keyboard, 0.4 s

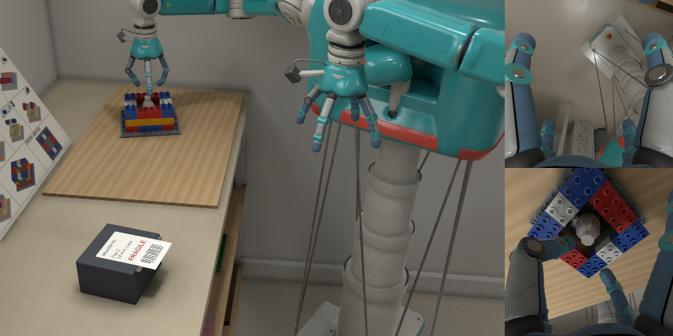R -257 607 1445, 0 100 0, 98 0 19, 42, tips 0 -28 123, 90 0 113, 0 27 123, -89 0 114. L 163 452 892, 0 100 0, -83 0 56, 126, tips 0 73 123, 73 0 123, 0 -73 123, -73 0 123. Base. Camera 1541, 2 51 86, 100 -4 0

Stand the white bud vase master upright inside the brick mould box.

R> d33 r55 s13 z37 thumb 0 -8 -1 index 1 0 0 middle 0 8 0 ring -3 0 -3
